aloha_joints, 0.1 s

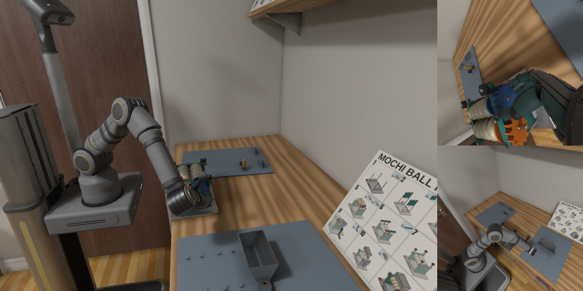R joints 25 42 -23 99 63 90 -6, 424 -101 928, -4 100 0, 52 2 -85, 49, tips 12 9 105, 19 69 105, 6 71 105. Torso joints 522. Base. Camera 405 -881 1391, 11 92 -37, 99 -13 -5
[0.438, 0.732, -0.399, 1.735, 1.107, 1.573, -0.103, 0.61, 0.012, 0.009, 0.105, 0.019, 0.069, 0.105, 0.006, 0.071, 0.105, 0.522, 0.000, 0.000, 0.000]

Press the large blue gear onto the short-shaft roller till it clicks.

[0.431, 0.725, -0.397, 1.747, 1.109, 1.565, -0.103, 0.42, 0.013, 0.040, 0.098, 0.019, 0.055, 0.104, 0.004, 0.055, 0.101, 0.522, 0.000, 0.000, 0.000]
